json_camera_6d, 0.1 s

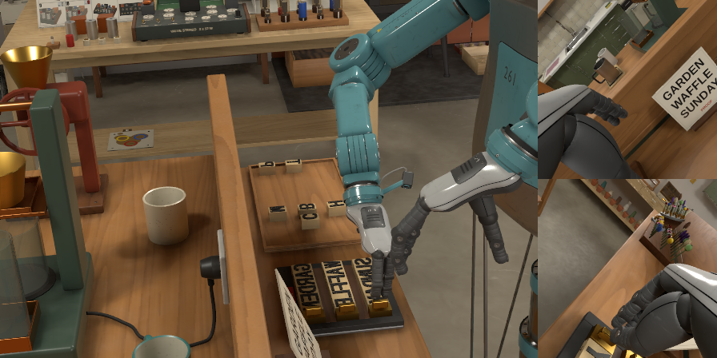R 181 177 1396, 5 94 35, 8 34 -94, 0, tips 15 38 124, 21 52 126, 4 52 125. L 214 91 1013, 5 90 44, 100 -5 0, 96, tips 15 12 123, 21 -106 124, 4 -106 125. Base. Camera 853, -5 -90 -44
{"right": {"position": [0.181, 0.177, 1.396], "rotation": [0.995, -0.079, 0.057, 0.080, 0.341, -0.936], "gripper": 0.000, "thumb": [0.015, 0.038, 0.124], "index": [0.021, 0.052, 0.126], "middle": [0.004, 0.052, 0.125]}, "left": {"position": [0.214, 0.091, 1.013], "rotation": [-0.018, -0.441, 0.897, 0.999, -0.051, -0.005], "gripper": 0.096, "thumb": [0.015, 0.012, 0.123], "index": [0.021, -0.106, 0.124], "middle": [0.004, -0.106, 0.125]}, "base": [0.000, 0.000, 0.000]}

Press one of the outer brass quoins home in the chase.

{"right": {"position": [0.181, 0.179, 1.396], "rotation": [0.995, -0.082, 0.060, 0.086, 0.358, -0.930], "gripper": 0.000, "thumb": [0.015, 0.042, 0.124], "index": [0.021, 0.050, 0.126], "middle": [0.004, 0.050, 0.125]}, "left": {"position": [0.214, 0.091, 1.012], "rotation": [-0.018, -0.441, 0.897, 0.999, -0.051, -0.005], "gripper": 0.096, "thumb": [0.015, 0.012, 0.123], "index": [0.021, -0.106, 0.124], "middle": [0.004, -0.106, 0.125]}, "base": [0.000, 0.000, 0.000]}
